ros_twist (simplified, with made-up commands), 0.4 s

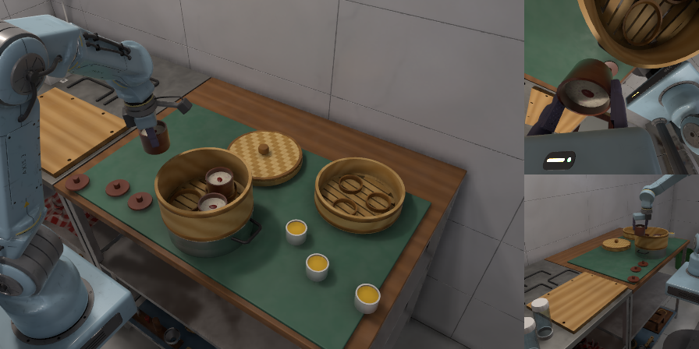R 420 10 229, 7 -6 -100, -66 -75 -1, 65. Camera -89 -676 865, 59 44 -68, 58 -81 -3

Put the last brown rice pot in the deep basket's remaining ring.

twist: {linear: {x: -0.046, y: -0.127, z: 0.038}, angular: {x: 0.01, y: 0.01, z: -0.12}}
gripper: {position: 0.055}
